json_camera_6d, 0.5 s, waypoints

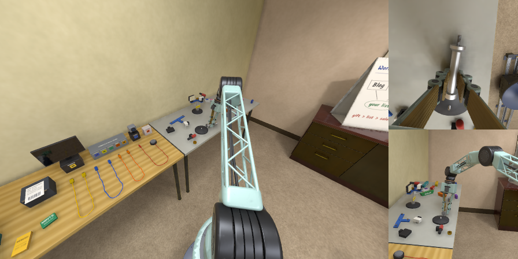R 174 -54 1347, -24 85 47, 49 53 -70, 20. Camera 812, 0 -79 -61
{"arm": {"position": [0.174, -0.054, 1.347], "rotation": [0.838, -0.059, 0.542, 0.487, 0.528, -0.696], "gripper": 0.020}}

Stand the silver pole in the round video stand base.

{"arm": {"position": [0.164, -0.079, 1.321], "rotation": [0.885, -0.202, 0.419, 0.460, 0.517, -0.722], "gripper": 0.000}}
